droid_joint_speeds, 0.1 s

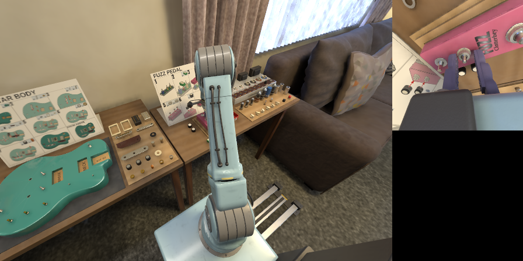R joints 22 39 -10 97 -4 53 54, 529 -258 867, 0 1 -100, -97 25 0, 23. Torso joints 460. Camera 7 142 1447, 58 -37 -73, -54 -84 0

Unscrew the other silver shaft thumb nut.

[-0.35, 0.10, -0.62, -0.01, 0.51, 0.16, 1.63, 0.68, 0.000]
